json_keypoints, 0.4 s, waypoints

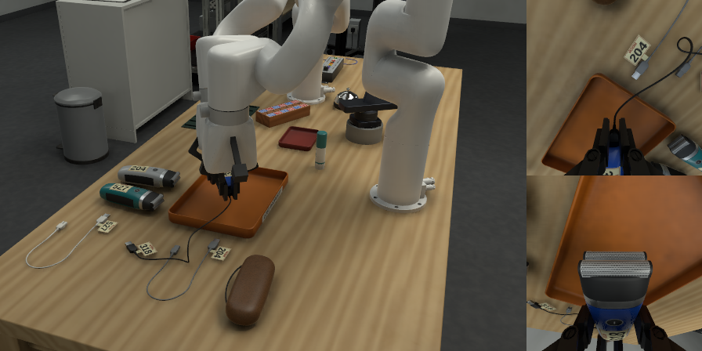R 444 265 81, 0 35 -94, -100 -1 0, 46. L 450 350 93, 0 -3 -100, 100 1 0, 12. Camera 629 1288 632, -23 -85 -47, -97 25 2
{"right": {"points": [443.9, 222.6, 193.1, 476.9, 264.9, 80.8, 410.9, 264.4, 80.6]}, "left": {"points": [450.1, 354.2, 212.5, 466.1, 350.3, 92.6, 434.1, 349.9, 92.6]}}

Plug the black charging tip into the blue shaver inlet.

{"right": {"points": [446.2, 220.4, 168.0, 474.7, 261.8, 55.4, 417.9, 261.7, 55.3]}, "left": {"points": [451.1, 351.6, 188.2, 461.2, 347.7, 68.3, 441.2, 347.4, 68.3]}}
